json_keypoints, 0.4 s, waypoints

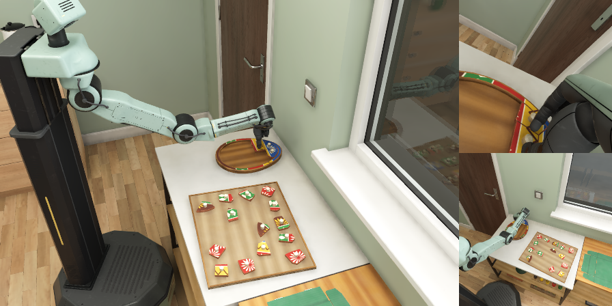R 693 359 801, 0 0 -100, -8 100 0, 9, tips 19 36 148, 21 76 150, 9 52 83, -13 48 75. Base. Camera 762 -1345 2025, -10 79 -60, 99 11 -2
{"arm": {"points": [692.7, 359.2, 920.8, 694.2, 344.6, 800.8, 691.8, 373.5, 800.7], "thumb": [19.2, 36.3, 148.2], "index": [20.9, 76.2, 150.2], "middle": [8.5, 52.5, 82.7], "ring": [-13.3, 48.3, 75.3]}, "base": [0.0, 0.0, 0.000]}

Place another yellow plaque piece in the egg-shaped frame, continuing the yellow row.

{"arm": {"points": [690.3, 325.3, 945.5, 689.5, 311.2, 825.5, 690.4, 339.8, 825.6], "thumb": [19.3, 36.0, 148.3], "index": [20.3, 75.8, 150.1], "middle": [8.3, 51.4, 87.5], "ring": [-13.3, 47.9, 79.2]}}
